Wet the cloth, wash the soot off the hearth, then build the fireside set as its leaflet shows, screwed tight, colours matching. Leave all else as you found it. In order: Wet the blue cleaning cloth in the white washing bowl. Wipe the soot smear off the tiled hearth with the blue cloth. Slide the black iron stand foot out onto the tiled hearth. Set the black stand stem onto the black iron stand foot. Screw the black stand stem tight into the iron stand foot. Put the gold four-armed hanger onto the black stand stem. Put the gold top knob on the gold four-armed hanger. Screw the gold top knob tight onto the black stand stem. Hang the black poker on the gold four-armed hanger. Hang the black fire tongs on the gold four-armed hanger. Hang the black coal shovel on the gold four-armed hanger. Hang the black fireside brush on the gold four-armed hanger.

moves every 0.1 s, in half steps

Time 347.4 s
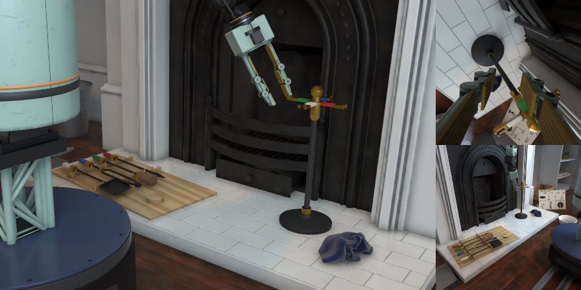C517 R547581658548587490584458535050e490393645

R491498506
R477498511
R465496518
R455498522
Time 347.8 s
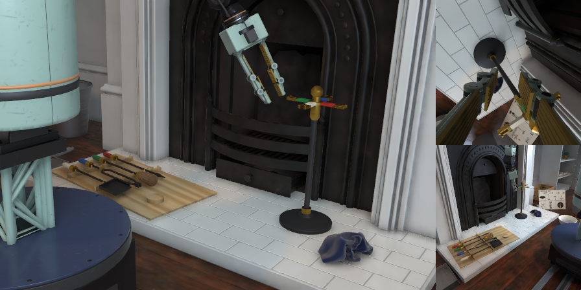C517 R542581661548587490583458535042e486392647

R453516524493496499500
R460542520484490499500
R473576513476486496500
R484598504470484493500
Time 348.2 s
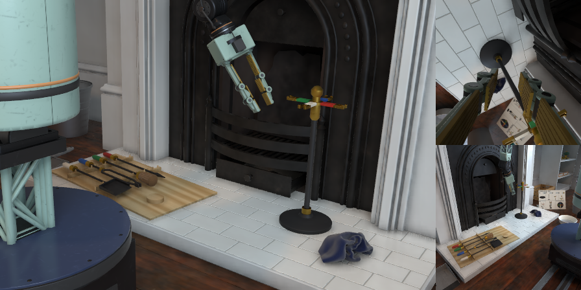C517 R534592665551584482579462547042e478403655

R490610501469482494500
R493610501467482496500
R493608501469484497500
R493608501472486497500
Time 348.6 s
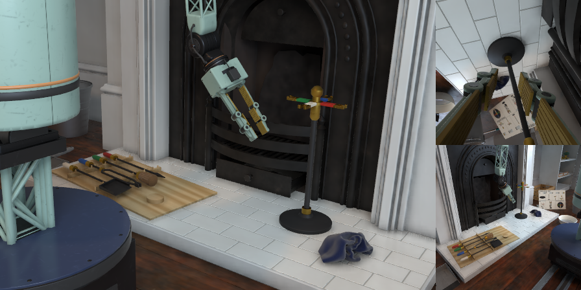C517 R532616665554577467573476564042e472433663

R494604503476488499500
R494604503477488500500
R496600501479490501500
R496598501482492504500
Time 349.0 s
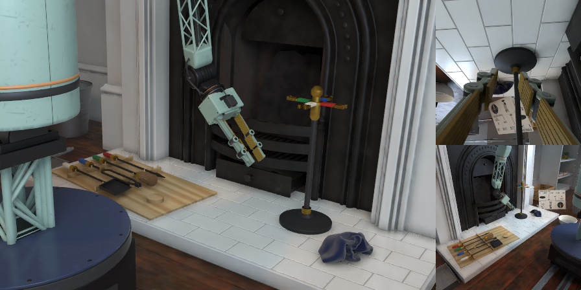C517 R531638665554571456570491571042e466465663

R496592501486492506500
R496580501489494506500
R499560501493494504500
R501530501
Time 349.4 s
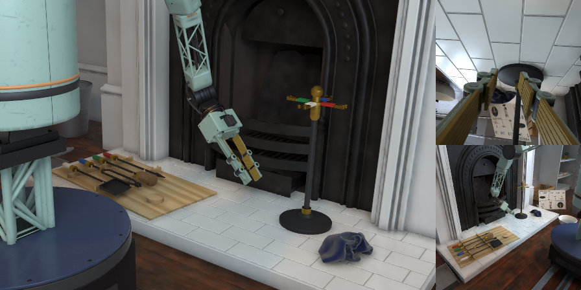C517 R529653665552569450568502573042e462489658

R504508501
hold
hold
hold
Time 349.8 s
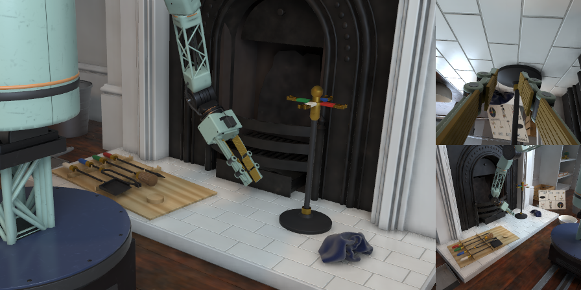C517 R530654666553570452567500574042e462489658

hold
R503500500
hold
R503500500
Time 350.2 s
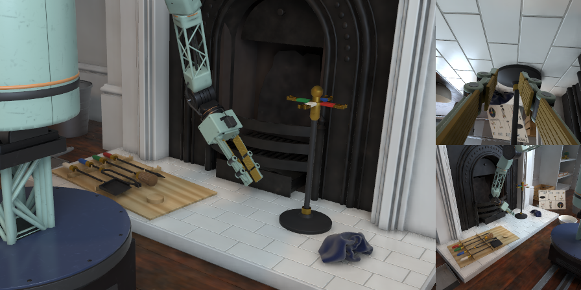C517 R530654666553570452567500574042e462489658

hold
hold
hold
B500502499
B500506499
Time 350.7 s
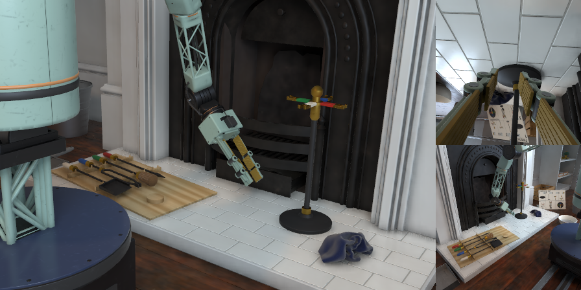C517 R530654666553570452567500574042e462489658

B500512500
B500518500
B500524500
B500530500
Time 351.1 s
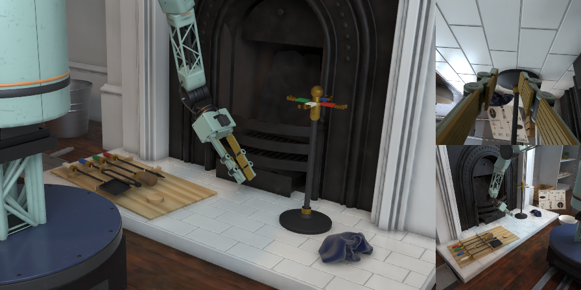C517 R523653671553570452567500574042e457489662

B500535500
B500540500
B500545500
B500549500
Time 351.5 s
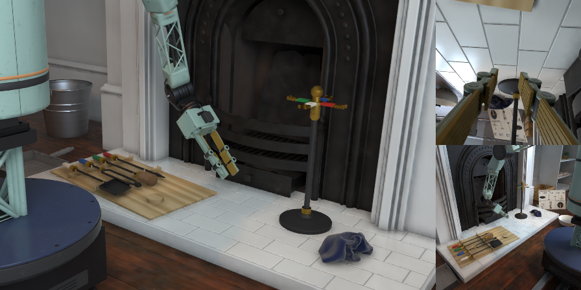C517 R508653681553570452567500574042e443489672

B501552499
B501556499
B500560500
B500563500
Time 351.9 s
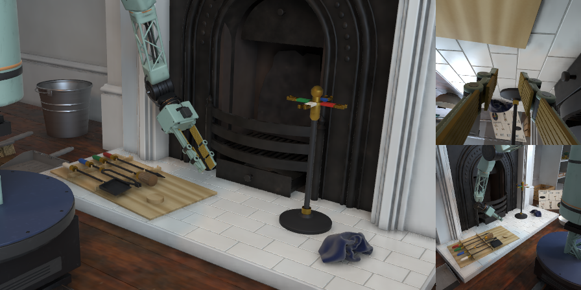C517 R488654696553570452567500574042e423489686

B500565500
B500567500
B500568500
B500569499
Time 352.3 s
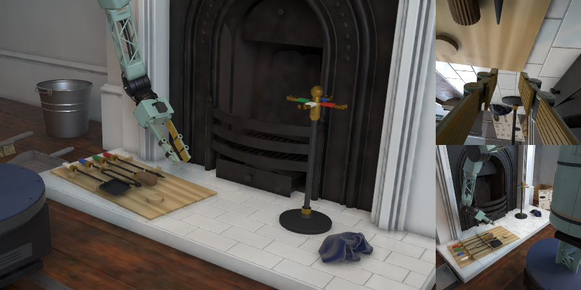C517 R464653712553570452568500574042e399489703

B501569499
B501569499
B500569500
B499568500
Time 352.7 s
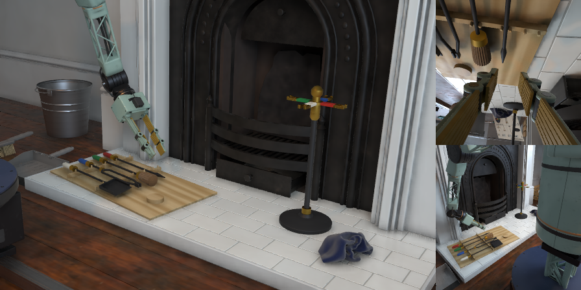C517 R440654730553570451568500574042e375489720

B500566500
B501563500
B500561500
B500558499
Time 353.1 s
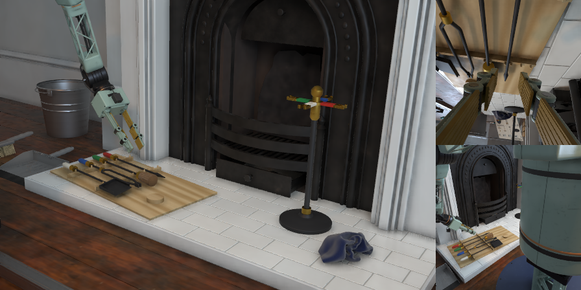C517 R417653746553570451568500574042e352489737

B500555499
B500551500
B500547500
B500543500
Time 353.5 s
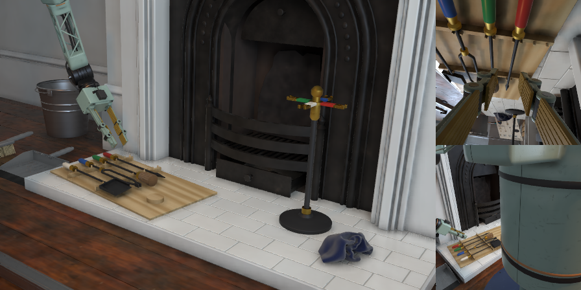C517 R400653758553570451568500573042e334489750

B500538500
B500533500
B500527500
B500521500
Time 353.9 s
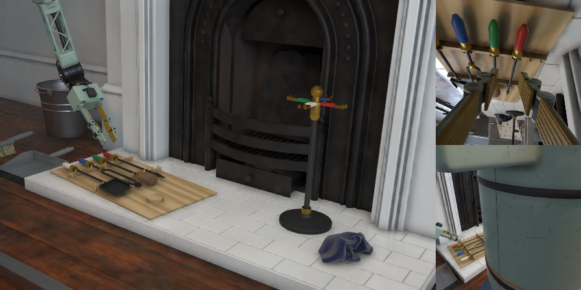C517 R389653766553570451568500574042e322489758

B500515500
B500510499
hold
hold
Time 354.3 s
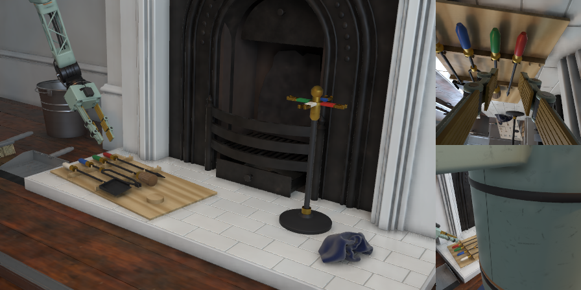C517 R386653768553570451568500573042e318489761

hold
R506518503
R511538506
R517558506
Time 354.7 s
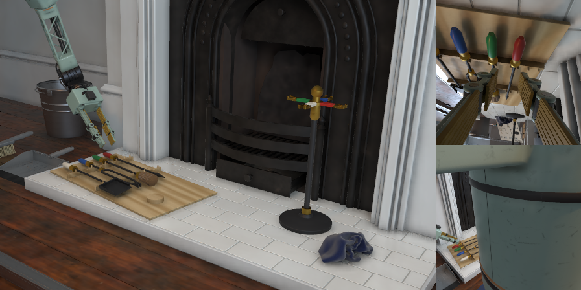C517 R388659768552570450569501573042e318495758

R520564509501496499500
R516562504
R511550500
R510536499
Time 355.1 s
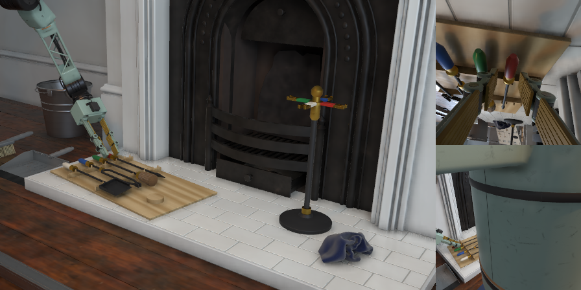C517 R391670769552570450568501573042e316515749

R506526497
R503514500
R500506500501498499500
hold
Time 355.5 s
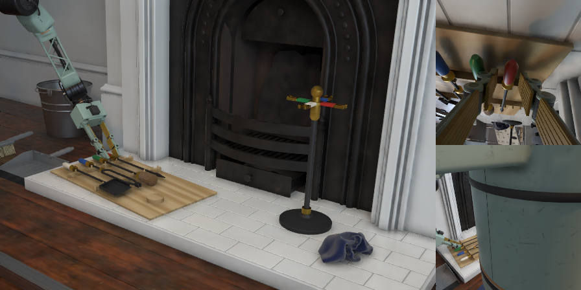C517 R391673769553570451568500574042e315519747

R501500501500500500476
hold
hold
hold
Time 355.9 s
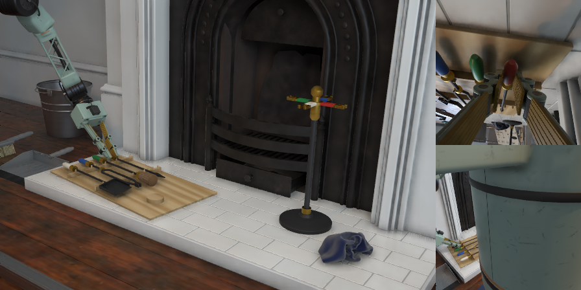C517 R392673769553570451568500574020e315520747

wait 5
R499500501
R497500503
R496500501
hold
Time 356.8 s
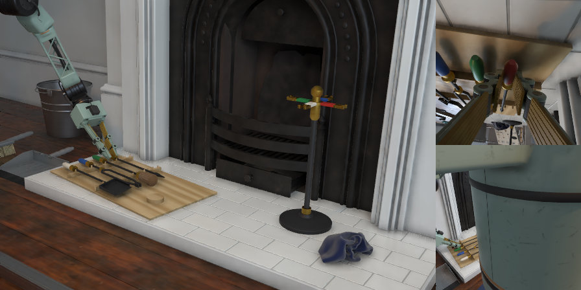C517 R391673769553570451568500574020e314520747

hold
hold
R501484499
R504464496
R509442494500500500500
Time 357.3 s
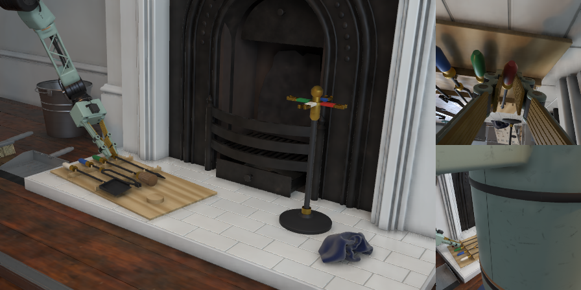C517 R392670768554569452567500574020e316513750

R511430492
R514422489
R517420483
R523418480
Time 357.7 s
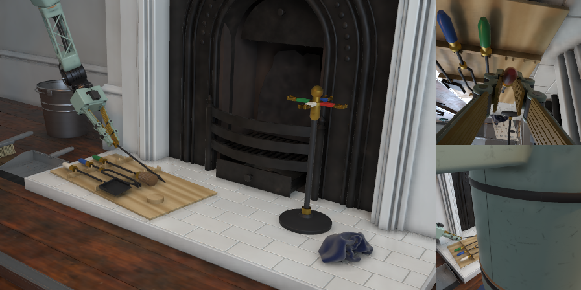C517 R394654766554570453566499575020e323490758

R526418477
R530414473497504500500
R535412468
R543410463
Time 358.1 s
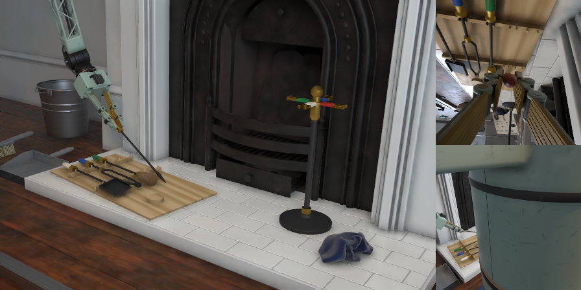C517 R401636760555570454566498575020e331468760

R545414461
R548420455
R552424451
R558430448
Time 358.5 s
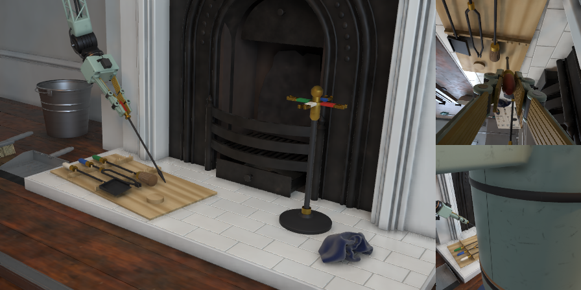C517 R411619751554570454566499575020e342449757

R560434446
R561440445
R562446444
R562454444
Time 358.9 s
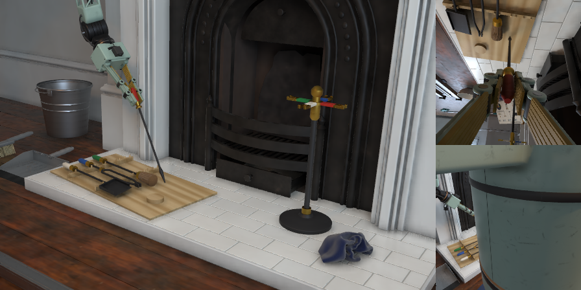C517 R424606739554570453567499575020e354435748

R561460442
R560466444
R560472446
R558478448
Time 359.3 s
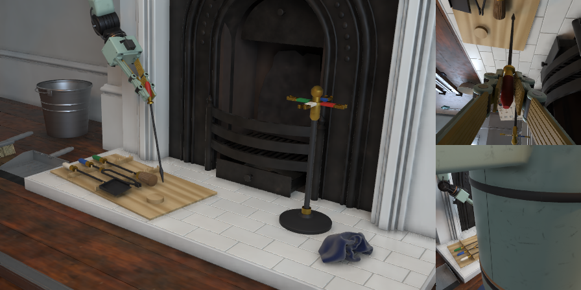C517 R437599727553570452567500574020e364428739

R557482449
R551486452
R547488456
R540478463
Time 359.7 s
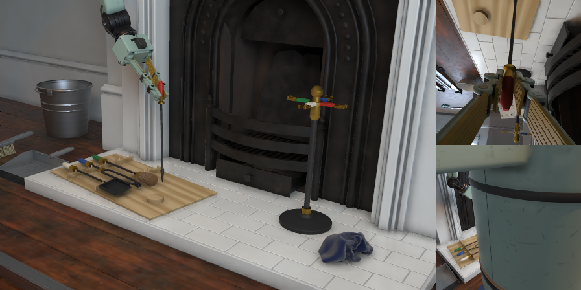C517 R449596716553570452567500574020e373426729

R530464473499500499493
R516448487
R504436496500500500490
R499420501500500500490
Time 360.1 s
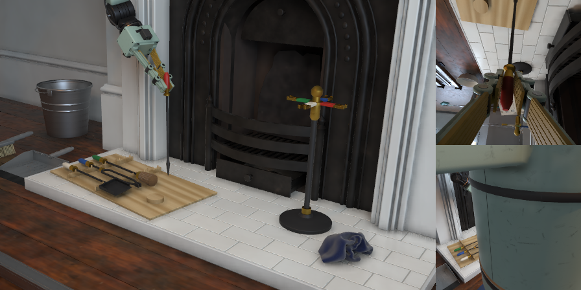C517 R453585713554570452567499574020e375416726

R499416501500500500490
R500428500
R500448500497502500500
R500472500
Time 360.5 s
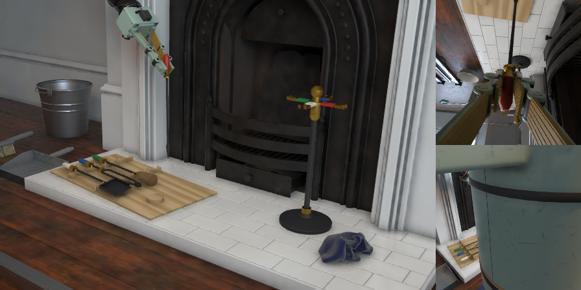C517 R453570712553570453567499575020e373401724

hold
hold
hold
R517498480
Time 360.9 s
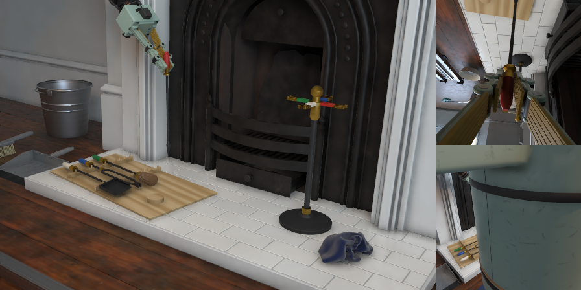C517 R453569713554570452567500574020e373401724

R535498453501498501500
R554498429503496503500
R567494414504496501500
R571496407501496501500
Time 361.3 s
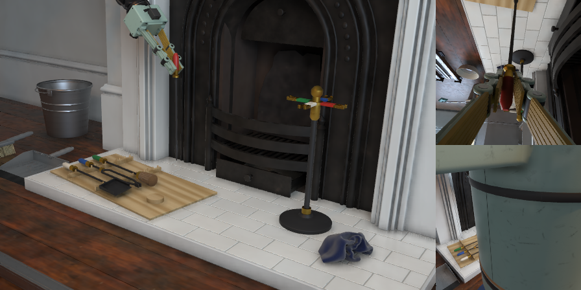C517 R464569699554571454566500575020e381400712

R571498407501496501500
R571498407503494500500
R571496407503494500500
R570496408501494501500
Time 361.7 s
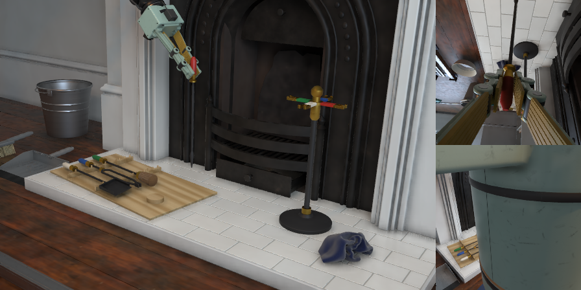C517 R480568679554573457563499578020e392399694

R571496407501496501500
R571496407503496500500
R568496410501494499500
R558496425501494499500
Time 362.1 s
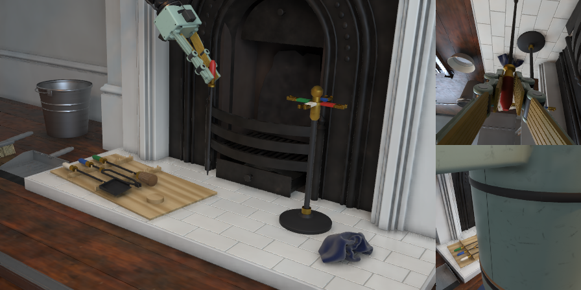C517 R495568658554574460561499579020e400399675

R543498446
R523498472
hold
R499498501
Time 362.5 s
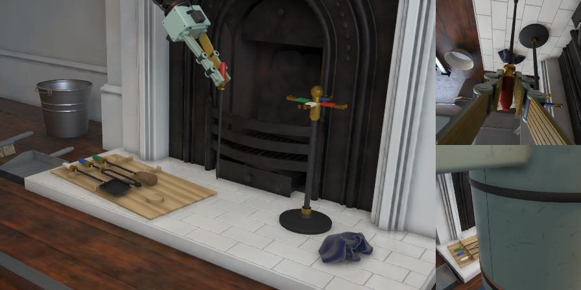C517 R501568651555574461559498580020e403400668

hold
hold
B500493500
B500481500
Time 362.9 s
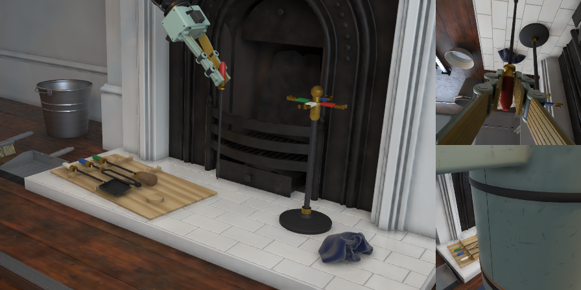C517 R502567651555574461559498580020e403400668

B500467500
B500456501
B500448501
B500444501
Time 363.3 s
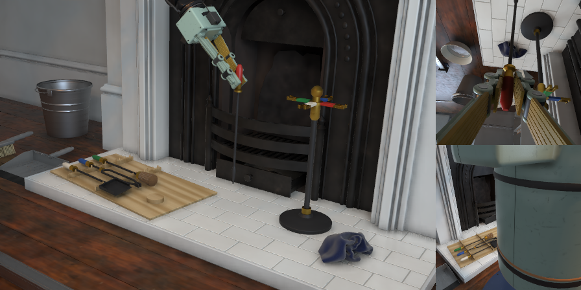C517 R516568641555574461559499580020e418400658

B500444501
B500447501
B500454501
B500464501
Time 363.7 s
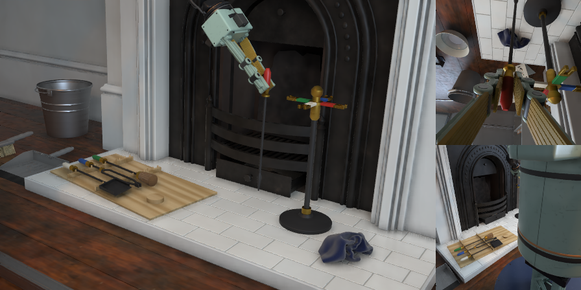C517 R535568628555574461559499581020e436400645

B500477500
B500490500
hold
hold
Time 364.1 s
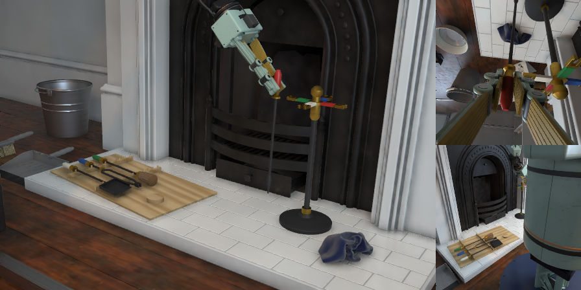C517 R540568624555574461559498581020e442400641

hold
hold
hold
R517498489
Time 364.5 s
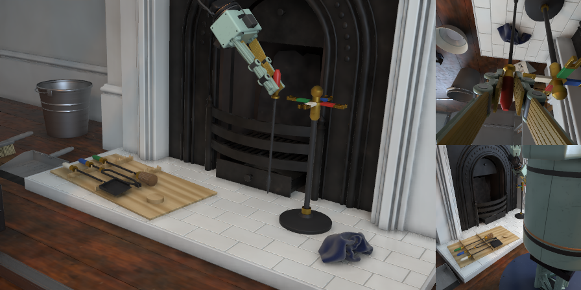C517 R540568625555574461559499581020e441400642

R537498475
R555500459
R568496452
R578498451
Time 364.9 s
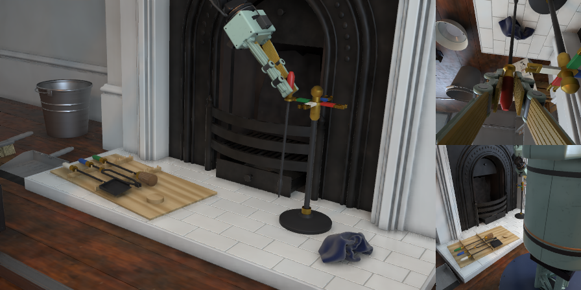C517 R551568617554575460560500580020e444405634

R582498458500498497500
R588498469500498497500
R589496482
R593496492
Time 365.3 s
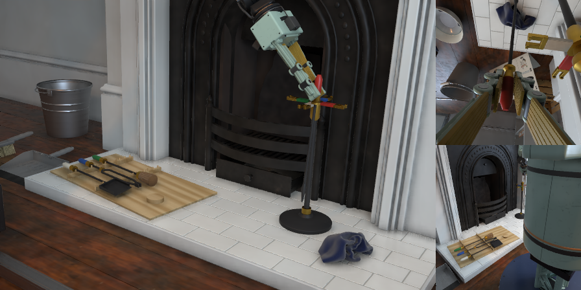C517 R569568610552576461560500580020e448416627

R593496503
R589498519
R583500533
R571502548
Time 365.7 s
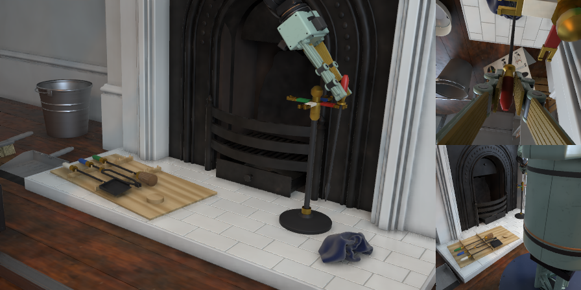C517 R587568613551577461560501580020e449435627

R556504557
R537502551
R521504538
R511500523
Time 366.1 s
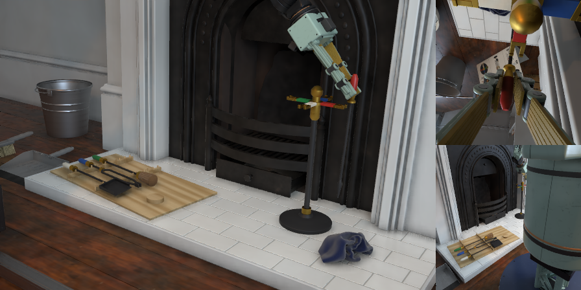C517 R595569624553575461560500580020e447453632

hold
hold
hold
R493500507
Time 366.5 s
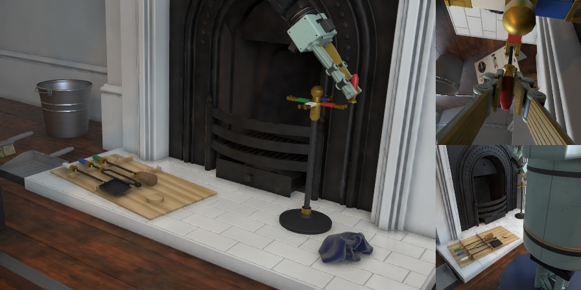C517 R595569625555574461559499581020e447453633

R484502513
R477502520
R472504520
R473506518
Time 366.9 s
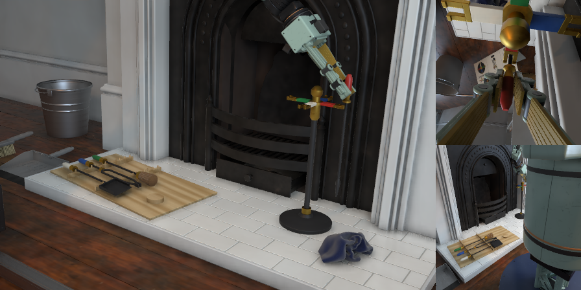C517 R591570628555574461559499581020e447446636

R476508515
R484510510
R494510503
hold
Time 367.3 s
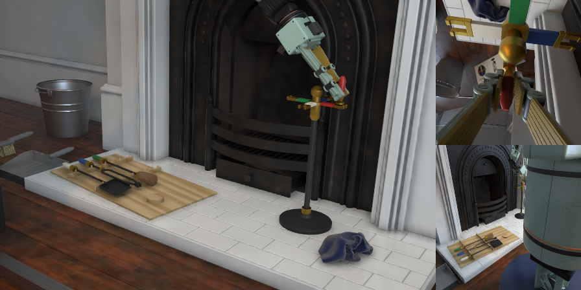C517 R588572631554574461559499581020e447445638

R501502499
hold
hold
R500500500500500500516
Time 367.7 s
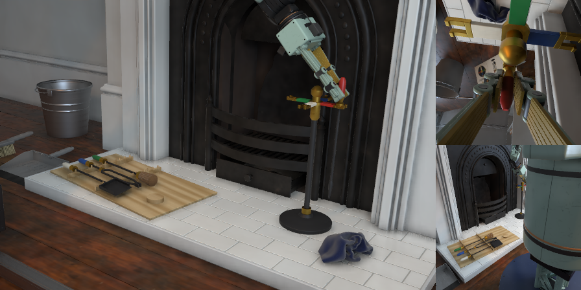C517 R588573630554574461559499581020e447446637

hold
hold
hold
hold
